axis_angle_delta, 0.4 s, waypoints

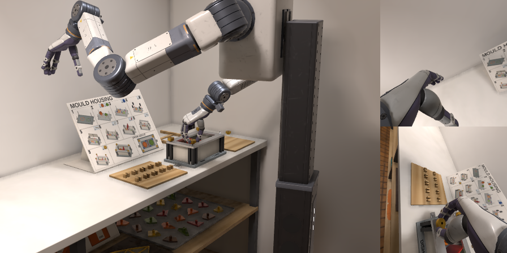R 357 -293 117, 9 -15 -99, 86 51 0, 19, tips 15 27 124, 24 60 125, 6 62 126, -10 42 56, -22 41 51. L 671 100 427, 0 0 -100, -100 5 0, 96, tips 15 12 123, 21 -106 124, 4 -106 125, -13 -107 122, -28 -104 102. Base. Camera -331 1526 666, 35 -90 -25, -93 -36 0

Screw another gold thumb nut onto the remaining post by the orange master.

right position: 0.0 0.0 -0.6; gripper: 0.4; thumb: 0.0 1.2 -0.3; index: -0.1 -0.4 -0.1; middle: 0.0 -0.9 -0.4; ring: 0.0 0.0 0.0; little: 0.0 0.0 0.0
left position: 0.0 0.0 0.0
